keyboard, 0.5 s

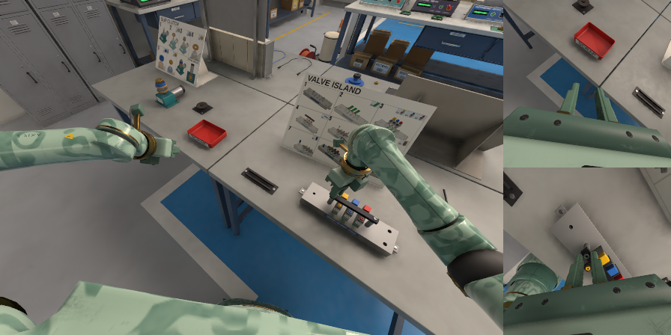R 261 503 300, 0 100 -1, 90 0 43, 15. L -252 424 407, 9 77 64, 99 1 -15, 30. Base. Camera 600, 0 78 62, 100 0 0

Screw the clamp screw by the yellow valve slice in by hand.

R> f6 q40
